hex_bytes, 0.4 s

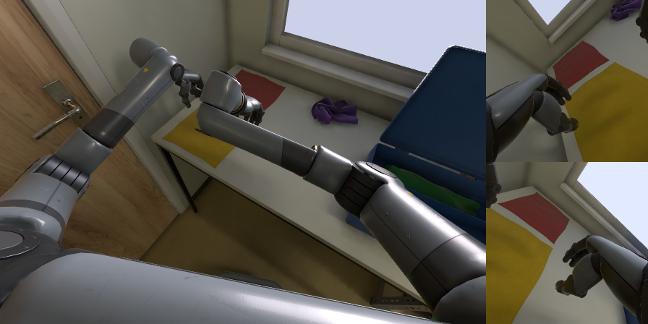R 0 479 466, -1 100 -1, 59 1 80, 41, tips 17 18 124, 26 75 125, 6 76 124, -15 75 121. L -172 480 588, -4 100 0, -53 -2 -85, 41, tips 17 -18 124, 26 -75 125, 6 -75 125, -15 -76 121. Base. Head 10 56. Camera 1396, 0 83 56, 100 0 0

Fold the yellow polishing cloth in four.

7DF80D80280080080092E80080080080080080080080080080080080081E7E480080480881D9458008008008008008008008008008008008007FD8008C4800800
